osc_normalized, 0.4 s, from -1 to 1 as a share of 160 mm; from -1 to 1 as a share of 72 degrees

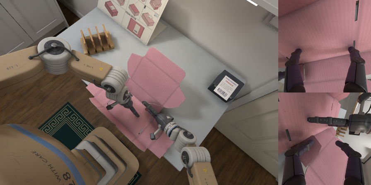R 449 -38 915, 14 86 -49, -9 50 86, 61, tips 0 -39 146, 0 39 147. L 420 49 855, 20 -6 -98, 26 96 0, 126, tips 0 75 146, 0 -75 146. Base. Camera 256 -121 1670, 27 20 -94, 67 -74 4

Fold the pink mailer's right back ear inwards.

[-0.013, -0.043, 0.004, 0.001, 0.003, 0.003, 0.02, 0.000, 0.000, 0.000, 0.000, 0.000, 0.000, 0.000, 0.002, 0.000, 0.000, 0.000, 0.000, -0.89, 0.000, -0.012, 0.005, 0.000, 0.006, 0.005, 0.000, 0.000, 0.000]
